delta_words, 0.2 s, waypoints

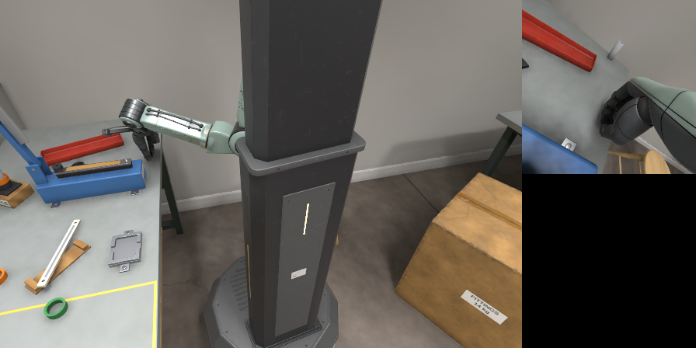R -418 677 920, 0 100 0, -23 0 97, 18, tips 19 36 148, 31 72 150, 8 74 150, -14 52 67. Base. Camera 1508, 0 65 76, 100 0 0

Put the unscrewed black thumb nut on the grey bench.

R down 9 tipaway 0 close 15t502520494i498489496m500490496r500500500 B500500500
